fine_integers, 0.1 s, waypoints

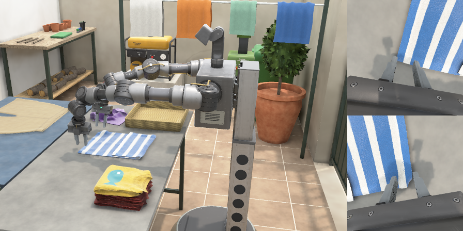R 709 -29 62, 7 24 -97, 100 1 7, 35. L 720 215 61, 4 -17 -98, -100 -2 -3, 35. Base. Camera -77 1858 923, 17 -91 -37, -98 -19 1
70926,-2857,6246,-21045,-21348,-3344,3550,71954,21490,6101,21606,-21330,2247,3508,0,0,0

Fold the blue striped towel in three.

71356,-2651,5640,-21044,-21224,-3245,3550,72142,21250,5612,21558,-21259,2086,3508,19,0,-3
